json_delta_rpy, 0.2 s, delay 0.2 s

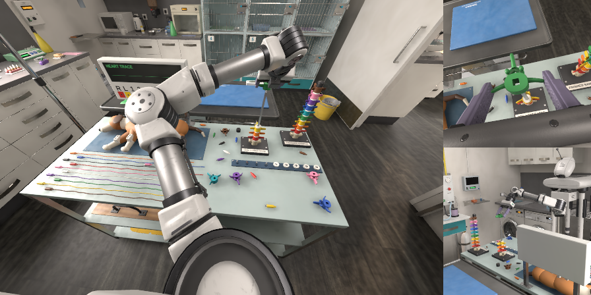R 846 -117 353, 70 0 -71, 0 -100 0, 74. Base. Camera 250 8 603, 69 7 -72, 10 -100 0

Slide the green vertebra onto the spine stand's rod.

{"arm": {"position": {"x": 0.1, "y": 0.0, "z": -13.0}, "grip": 0.58}}
